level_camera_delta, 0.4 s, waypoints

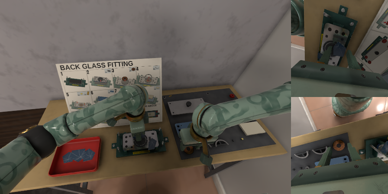R 176 502 180, 0 100 0, -99 0 -11, 50. L -33 493 236, 2 100 -6, -19 7 98, 47. Base. Head -7 49. Camera 546, 0 75 66, 100 0 0

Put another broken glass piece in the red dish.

R500500500 L501513499501501501500 B500500500
